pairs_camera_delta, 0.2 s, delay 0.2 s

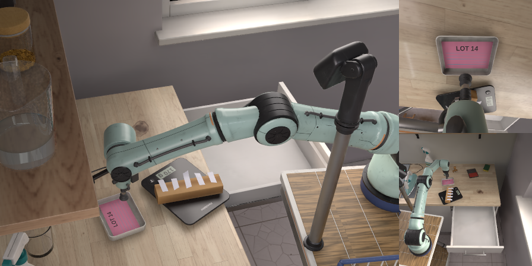R -202 173 1511, -4 75 66, -65 -52 55, 40. Camera 1369, 4 -75 -66

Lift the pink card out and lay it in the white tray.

position x=+25 y=-41 z=-26 rotation rx=+0.1 ry=+0.1 rz=-0.1
